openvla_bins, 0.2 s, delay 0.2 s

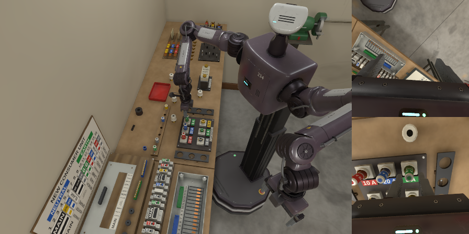R 64 -26 1497, 5 64 77, 18 -76 62, 34. L 323 283 755, 5 63 77, 43 69 -59, 110. Base. Camera 1249, -5 -63 -77

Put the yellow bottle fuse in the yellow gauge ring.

99 112 149 128 128 128 78 128 128 128 128 128 128 255 128 128 128
